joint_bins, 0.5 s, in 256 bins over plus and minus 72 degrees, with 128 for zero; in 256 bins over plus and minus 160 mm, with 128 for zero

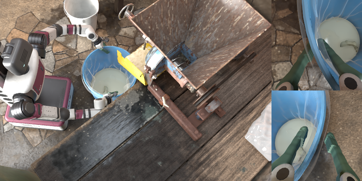R joints 33 -7 54 -151 47 -22, 572 48 322, 52 52 -68, 45 -84 -30, 42. L joints 2 47 69 -106 46 -18, 461 417 304, 59 -17 -79, 8 -96 26, 5. Torso joints 274. Camera 593 -555 2141, 6 34 -94, 99 8 9

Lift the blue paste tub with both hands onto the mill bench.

134 129 116 128 127 127 1 128 128 128 128 128 128 0 128
